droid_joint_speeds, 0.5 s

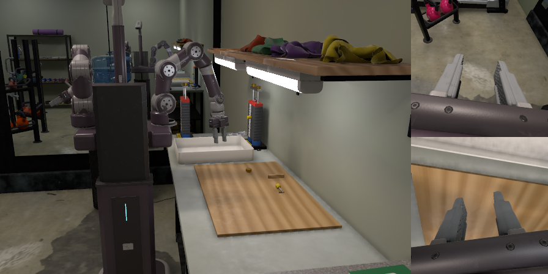R joints 76 6 40 113 -18 19 100, 110 -486 144, -8 -8 -99, 35 -93 5, 41. L joints 7 -1 53 86 95 -55 130, 460 422 304, 23 85 -48, 96 -27 -2, 46. Torso joints 789. Base. Camera -1709 -128 662, 95 -15 -26, -15 -99 0

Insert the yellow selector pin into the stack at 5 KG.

[0.62, 0.46, -0.03, -0.56, -0.28, 0.07, -0.15, 0.56, 0.00, 0.00, 0.00, 0.00, 0.00, 0.00, 0.00, 0.51, 0.000, 0.000, 0.000, 0.000]
